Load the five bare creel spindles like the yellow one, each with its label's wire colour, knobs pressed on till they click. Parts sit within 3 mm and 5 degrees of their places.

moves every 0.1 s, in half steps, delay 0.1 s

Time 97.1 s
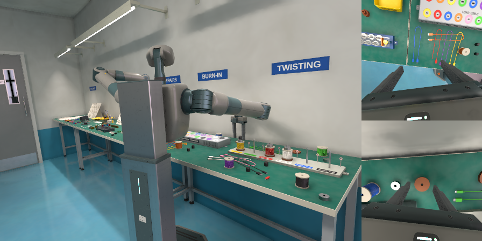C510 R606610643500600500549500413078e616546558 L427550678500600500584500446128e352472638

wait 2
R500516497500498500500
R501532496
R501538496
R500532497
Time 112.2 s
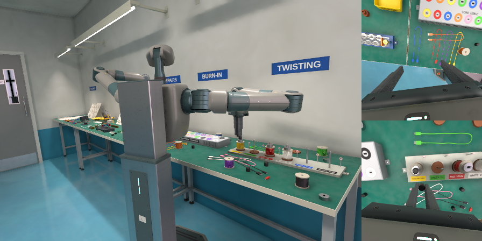C510 R588586572499600500550500413021e630529502 L427550678500600500584500446128e353472638

R631498418
R628498418
R625500418
R617502421
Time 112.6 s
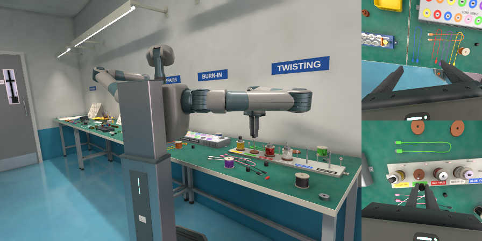C510 R609586560499600500550500413021e626526479 L427550678500600500584500446128e353472638

R595508433
R570512450
R539510471
R519506485
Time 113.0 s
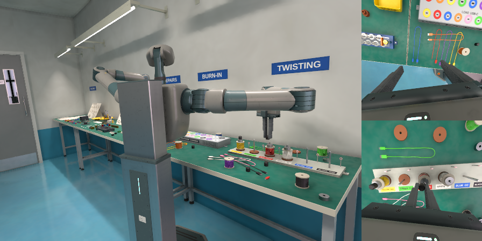C510 R624587550499600500550500413021e621524465 L427549678500600500584500446128e353472638

hold
hold
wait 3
R496498499
R494498500
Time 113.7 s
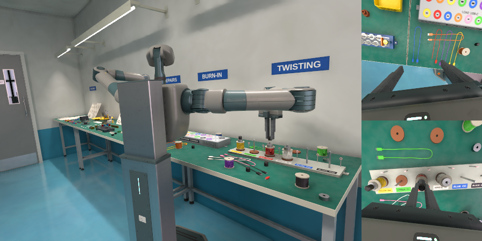C510 R625588549500600500550500413021e620524464 L427550678500600500584500446128e353471638

hold
hold
hold
hold
R499508499
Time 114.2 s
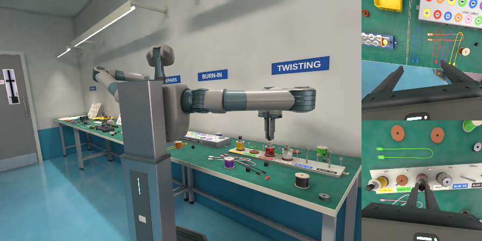C510 R625588549500600500550500413021e620524464 L427550678500600500584500446128e353471638

R500516500
R500524500
R500526500
R500526497
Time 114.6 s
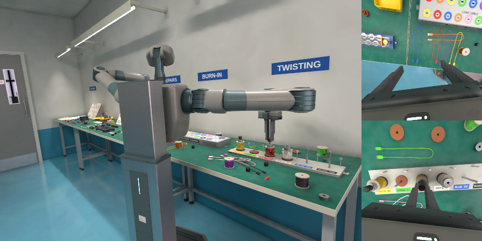C510 R625590549500600500550500413021e620524464 L427550678500600500584500446128e353471638

R500528497
R499532499
R499532499
R497530500
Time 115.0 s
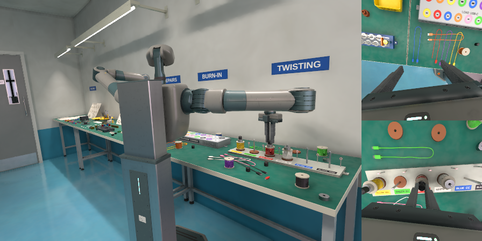C510 R625594549500600500550500413021e620524464 L427549678500600500584500446128e353471638

hold
R499530499500500503500
hold
hold
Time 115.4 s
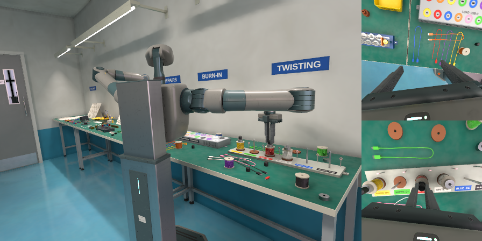C510 R625594549501600500550500413021e620525464 L427550678500600500584500446128e353471639

hold
R499516499
R497506500
R497498500
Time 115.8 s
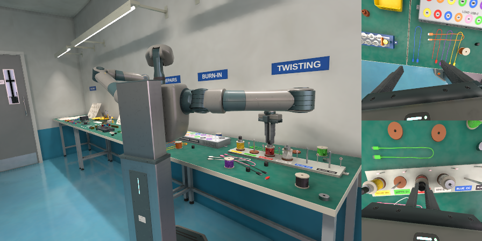C510 R625594549500600500550500413020e620525464 L427550678500600500584500446128e353471638

R497494500
hold
hold
hold
R497494500500500500514
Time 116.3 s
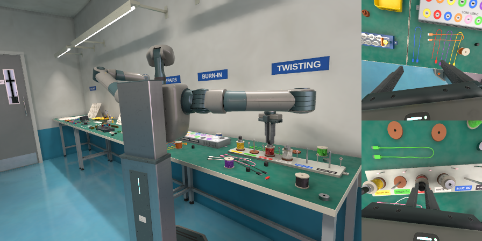C510 R625594549500600500550500413020e620525464 L428549678500600500584500446128e353471638

hold
hold
hold
R499494499
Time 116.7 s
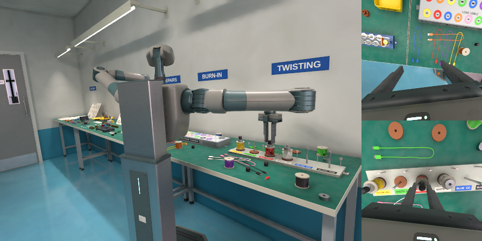C510 R625594549500600500550500413034e620525464 L427549678500600500584500446128e353471638

R500468500
R503440508
R515416534
R528412563500500500540e530496573 Le504498501
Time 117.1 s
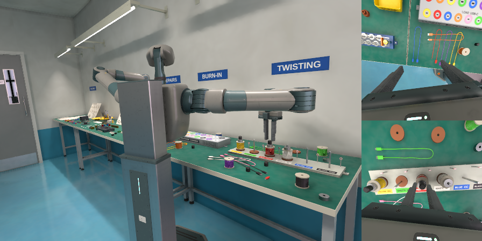C510 R626588550500600500550500413034e621524464 L427549678500600500584500446128e353471638

R542436595500500500540
R554468618500500500539
R558500630
R560522634
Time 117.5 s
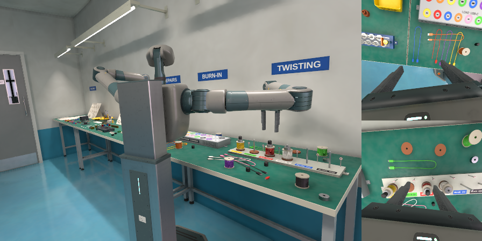C510 R632579565499600500550501413078e626524478 L427550678500600500584500446128e353471638

R558536633
R558550630
R554568620
R549588608
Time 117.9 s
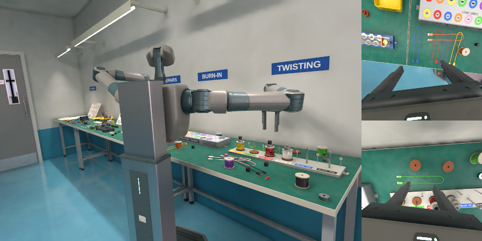C510 R642585586499600500550501413078e630528500 L427549678500600500584500446128e353471638

R537608583
R527620556e493542560
R513610529e494538536
R509586511
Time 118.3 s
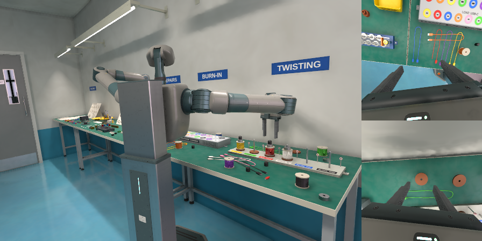C510 R648601599499600500550500413078e629534516 L427550678500600500584500446128e353471638

R503552503
R501526499
hold
hold
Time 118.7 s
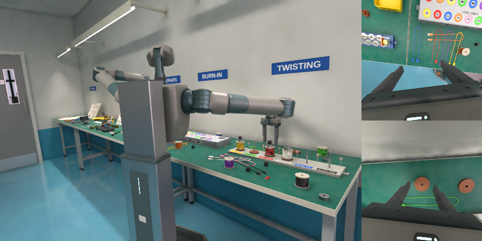C510 R648610600499600500550500413078e629538517 L427549678500600500584500446128e353472638

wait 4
R500498497
hold
hold
R500516497
R498532496
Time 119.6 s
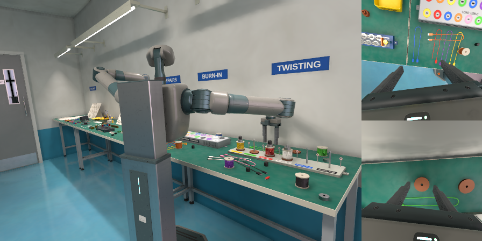C510 R649610600500600500550500413078e629538517 L427550678500600500584500446128e353472638

R498538496
R499532499
R499518499
R499508499
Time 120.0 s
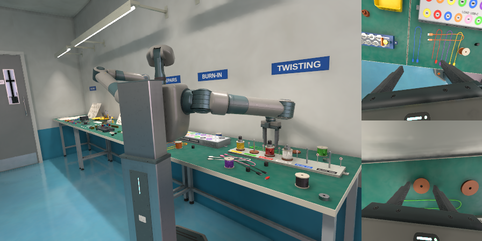C510 R649615600500600500550500413078e629540517 L427550678500600500584500446128e353472638

hold
R499500499
R499500499500500500460
R499500499500500500460
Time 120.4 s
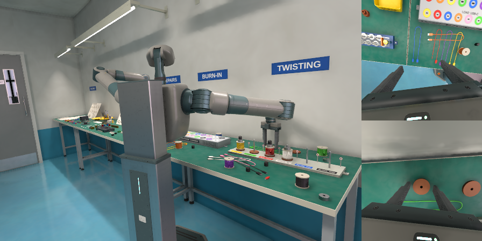C510 R649617600500600500550500413078e628541517 L427550678500600500584500446128e353472638

R499498499500500500460
R499498499500500500490
R499498499500500500490
R499498499500500500490
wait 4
R499470499
R499438499
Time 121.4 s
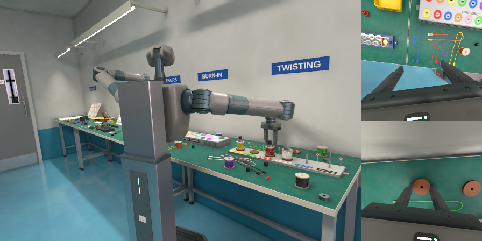C510 R649617600500600500550500413055e628541517 L427550678500600500584500446128e353472638

R500398494
R502374483
R510372454500502500500
R518384423500504500500
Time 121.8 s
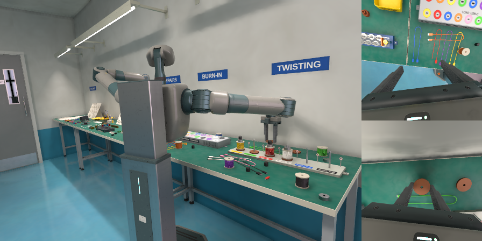C510 R649604599500600500550500413055e629536516 L427550678500600500584500446128e353472638

R526414392500508500500
R531442369500512500500
R533468358499516501500
R535484353499518501500
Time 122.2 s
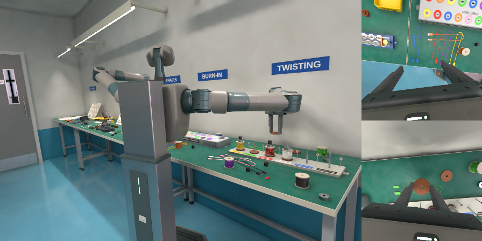C510 R652589585500600501546500411055e630529503 L427550678500600500584500446128e353472638

R535492351499520501500
R535496351500520500500
R533496349500522500500
R533496349499522499500
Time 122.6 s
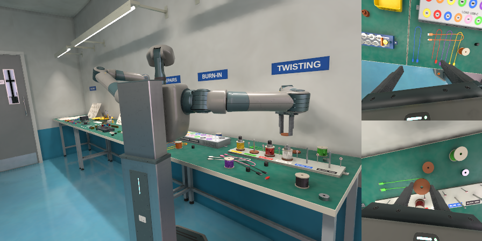C510 R658587562500600501537501407055e627527483 L428550678500600500584500446128e353472638

R533496349499522499500
R535496351497522500500
R535496351499522501500
R535496351500520500500
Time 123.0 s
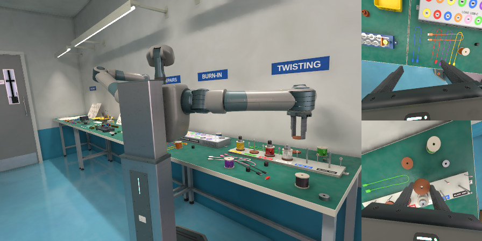C510 R664587538500600500525500403055e621524465 L428549678500600500584500446128e353471638

R535498351500518500500
R535498351499516499500
R533500352499514499500e456482433
R532502362499512499500e460490443
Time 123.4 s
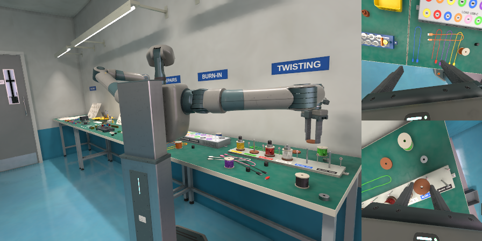C510 R670587515500600500515500401055e613520451 L428549678500600500584500446128e353471638

R524506388e468490458
R518512418e480496472
R510510452
hold
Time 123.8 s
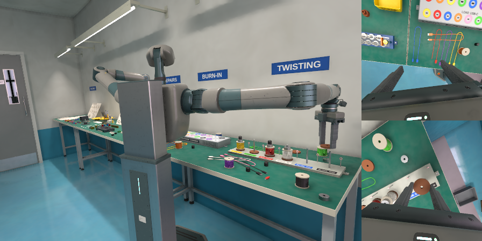C510 R674588495500600500510500401055e607518443 L428549678500600500584500446128e353471638

hold
hold
hold
hold
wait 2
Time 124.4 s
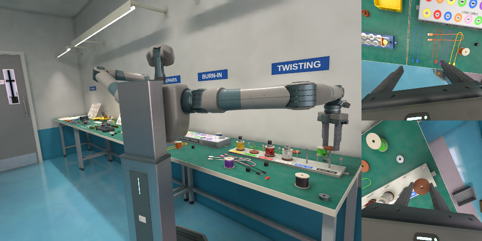C510 R675589493500600500510500401055e607518442 L428549678500600500584500446128e353471638

R496496502
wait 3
R497498497
hold
hold
R499506499
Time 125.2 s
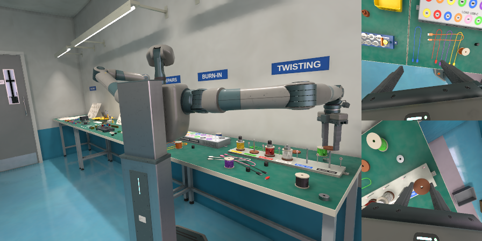C510 R675589493500600500510500401055e607518442 L428549678500600500584500446128e353471638

R499516499
R497524500501500501500
R497530500
R496546499
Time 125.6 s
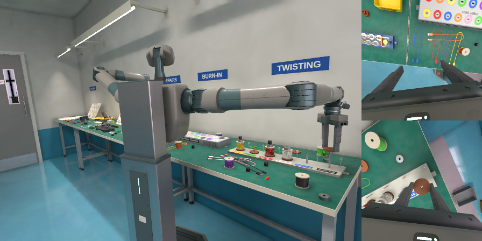C510 R675591493500600500510500401055e607518442 L428549678500600500584500446128e353471638

R499566499501500499500
R499588499
R499598499
R499586499
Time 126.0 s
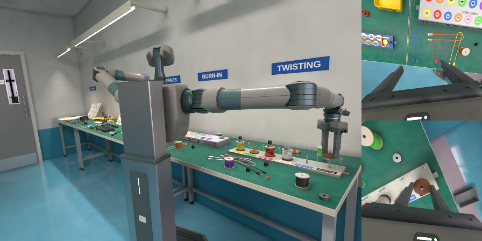C510 R675601493500600500510500401055e607518443 L428549678500600500584500446128e353471638

R497562497
R496534499
hold
hold
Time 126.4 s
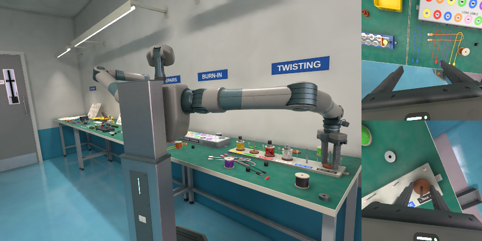C510 R675613493500600501510501401055e609519445 L428549678500600500584500446128e353471638

hold
hold
R499498499500500500515
hold
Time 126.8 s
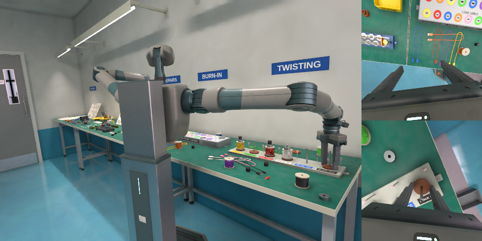C510 R675613493500600501510500400056e609519445 L428549678500600500584500446128e353471638

hold
hold
R497484500
R497458500
R497424500
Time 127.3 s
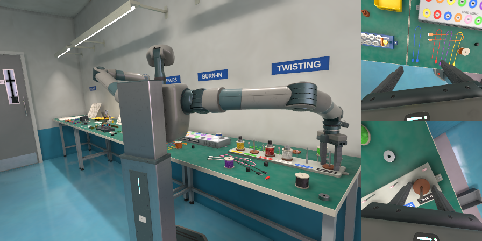C510 R675613493500600500510500400070e609519445 L428549678500600500584500446128e353471638

R497394503
R496378516e497498494
R497376538e507504510
R497394569500498500500
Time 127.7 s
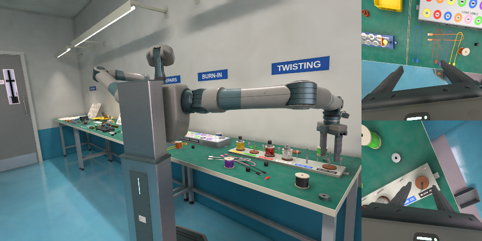C510 R675599493500600501510501400070e607518443 L428549678500600500584500446128e353471638

R497422599499496501500
R496452620499494501508
R496476634499494501500
R495492639500494500500
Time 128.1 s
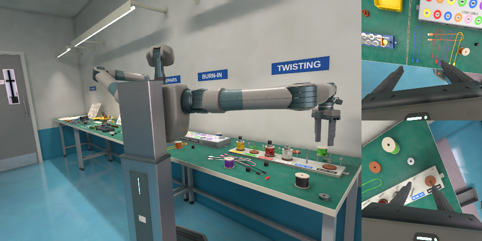C510 R675585507500600500512500401071e612520449 L428549678500600500584500446128e353471638

R494502640500492500500
R494506640501492499500
R495508642501492499500
R496514640501494499500e544516608
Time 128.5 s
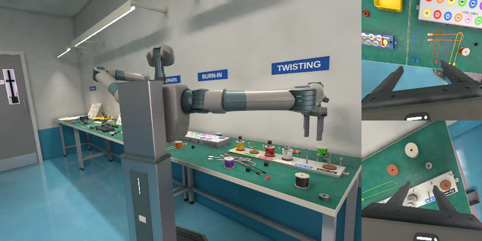C510 R674585529500600500516500401078e620523463 L428549678500600500584500446128e353471638

R495520639500494500500e538518614
R495536633500494500500
R494556622
R495580598
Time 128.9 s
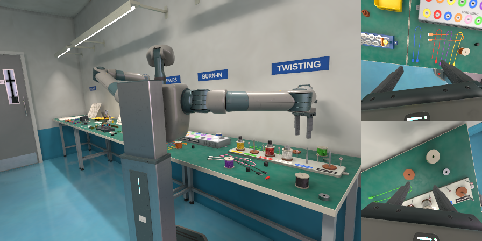C510 R674588551500600500519500402078e626527481 L428549678500600500584500446128e353471638

R496600568501498499500
R497600538
R498584517
R499556507
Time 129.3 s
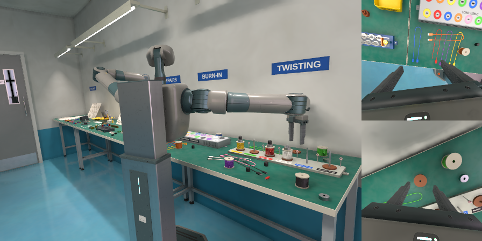C510 R673603564500600500520500402078e629532492 L428550678500600500584500446128e353471638

R499530501
R499512499
hold
hold
